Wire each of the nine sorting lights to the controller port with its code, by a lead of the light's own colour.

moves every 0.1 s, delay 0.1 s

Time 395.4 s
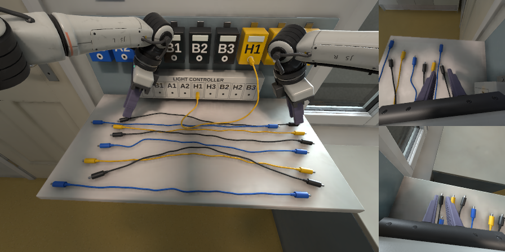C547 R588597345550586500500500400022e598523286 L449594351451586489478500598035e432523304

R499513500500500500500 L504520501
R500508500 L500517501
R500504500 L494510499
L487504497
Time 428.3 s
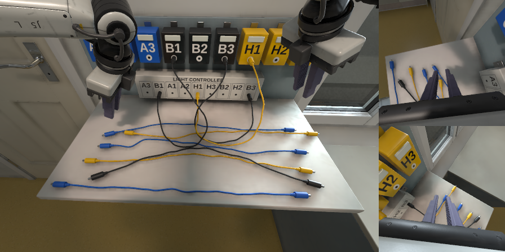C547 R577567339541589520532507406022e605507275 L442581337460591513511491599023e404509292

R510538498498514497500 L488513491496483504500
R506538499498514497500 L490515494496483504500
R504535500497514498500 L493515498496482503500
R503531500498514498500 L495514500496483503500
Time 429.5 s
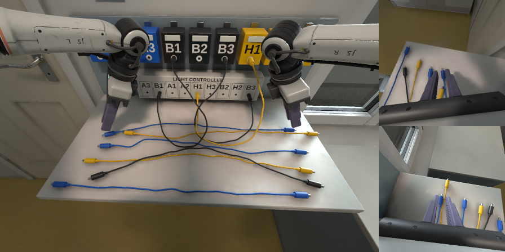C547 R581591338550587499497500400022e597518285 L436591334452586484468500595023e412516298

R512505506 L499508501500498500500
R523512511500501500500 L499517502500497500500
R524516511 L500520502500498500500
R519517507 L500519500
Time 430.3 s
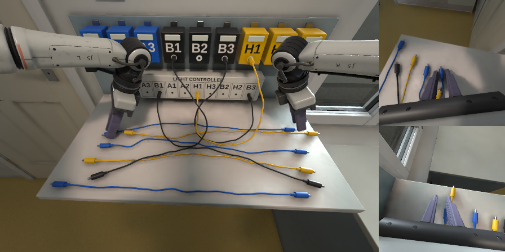C547 R592600342550587498496500400025e600522284 L436600335453586482465500594023e413522299

R500500491e506499496
R499499490e507499495
R499500490e506497495
R498500491e504498497
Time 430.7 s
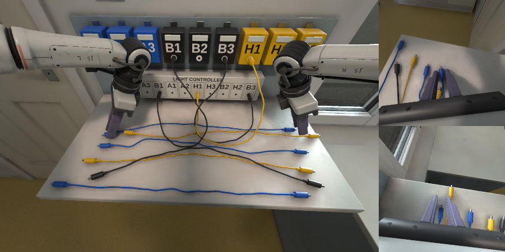C547 R591600338550587499497500400025e603521282 L436600335453586482465500594023e413522299

R493500498
R488500504
R481500505
R477500504
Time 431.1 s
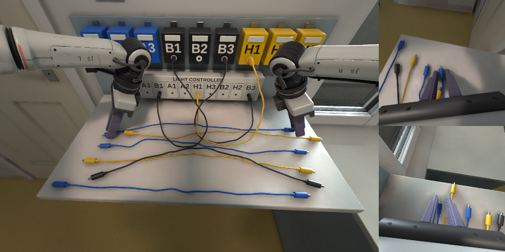C547 R585600338550587498496500400025e600522284 L436601335453586482465500594023e413522299

R482501502
R490502501
R496501501
hold
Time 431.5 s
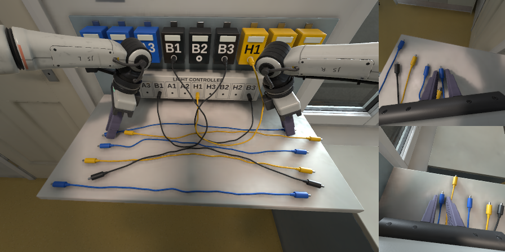C547 R581601339550586498496500400025e596522287 L436601335453586483465500594023e413522299

hold
hold
R500501500500500500475 L500501500500500499477
hold
hold
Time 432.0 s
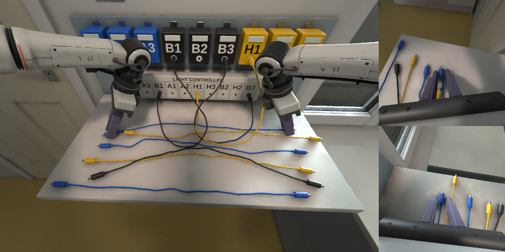C547 R581601339550586498496500400025e596522287 L436601335453587483465500594023e413522299

hold
hold
L500501500
hold
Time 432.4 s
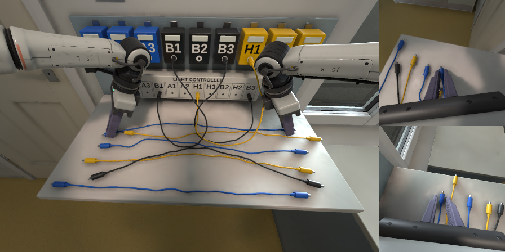C547 R581601339550586498496500400025e596522287 L436601335453587483465500594012e413522299

hold
hold
hold
R500496499 L501497498
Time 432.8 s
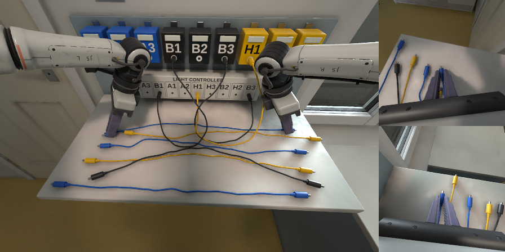C547 R581601339550587498496500400012e596522287 L436601335453587483465500594012e413522299

R499488495500499501500 L501488494500501500500
R496479485502497501500 L503479485501504499500e490484492
R493475471503494502500 L505475471502508499500e482478486
R490478461504491504500 L506478459503512498500
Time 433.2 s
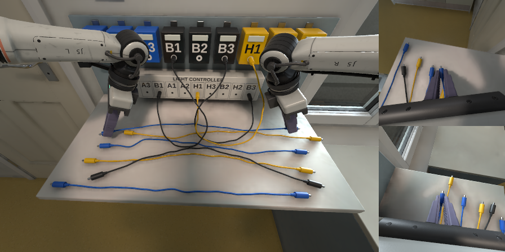C547 R578591330548588505504504400012e602517282 L437592326453588490474497596012e408515296

R489485455504489505500 L507485453503515497500
R485488455504488505500 L507490454503516497500
R477486460504487505500e516489480 L507491459503517498500
R469482469504487505500 L506491467503517498500
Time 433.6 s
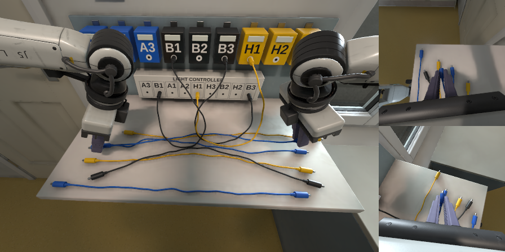C547 R570585312538590521523513403012e613512271 L440587307456590507499492600012e399510288

R462479479504487505500 L504490478503517497500
R458477490505487506500 L504490489503516497500
R457476498505487506500 L503491497503517497500
R457477505505487506500 L503492503503517497500e487496487
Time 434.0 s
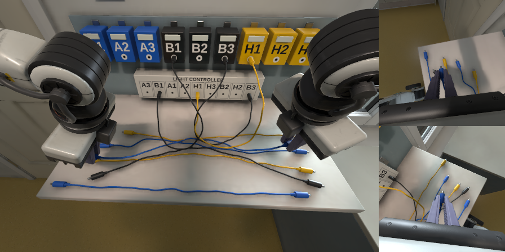C547 R552575308525590535540523411012e609506271 L442583303464591522524486596012e393508283

R456478511505487505500 L504492509503517497500
R457479515505487505500e482488508 L504493514504517497500
R457481518506487506500e484491507 L504494518504517497500
R458483521506487506500e486496508 L505494520504517497500
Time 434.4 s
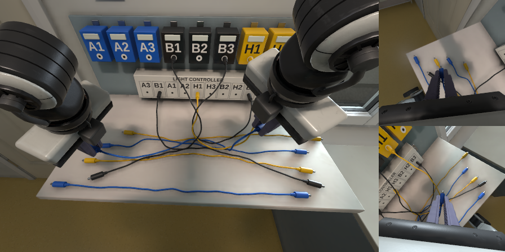C547 R533566315511588546554533423012e601501275 L444579309476591535547479586012e387508278

R459484523506487506500e487498509 L506495523505517497500
R459484524506486506500 L506496525505517497500
R459485525506486506500 L505497525504517497500
R460487526506487506500 L506497527504517496500
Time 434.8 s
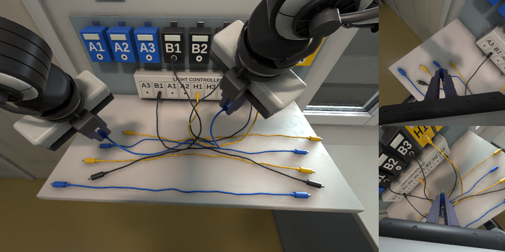C547 R517560324495585552564543436012e595502279 L446578319489589544564473571012e380513273

R461487527506487506500 L506497528504517496500
R461487528506487506500 L506497529505517497500
R461487529507487506500 L506497530505518497500
R462489529507487506500 L506498530505518497500
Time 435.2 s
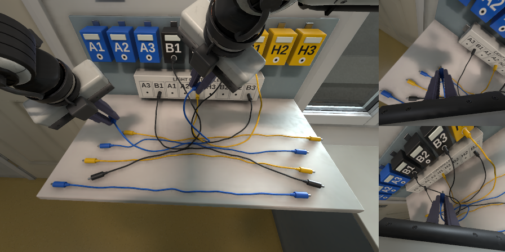C547 R500554337478579557571553454012e588505284 L449577331506586551579465550012e375519268

R461490529506487506500e486508509 L507500531505517497500
R461491529506486505500 L508502532504517497500e498506499
R462493531506486505500 L509504534504517497500
R464498532506487506500 L511508536505517497500
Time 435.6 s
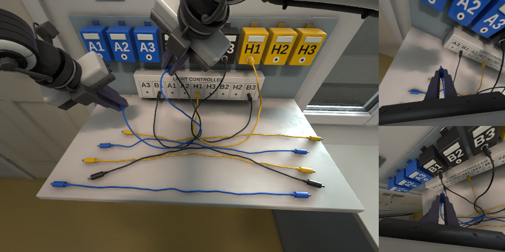C547 R481550352458571557574563476012e581509289 L453578348526582552588458523012e374522268

R467504532506487506500 L514515538505517497500
R472509530506488506500 L515519537504516497500
R480513525505490505500 L514521533504514497500
R487513519504492504500 L511519526503510498500
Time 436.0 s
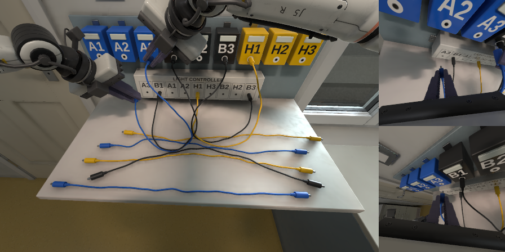C547 R470553362445564554572569492012e575519293 L458585362539578549589454502012e379527275

R491510513 L509514518502506499500
R495506507501498501500 L506508510501503500500
R498503502
hold
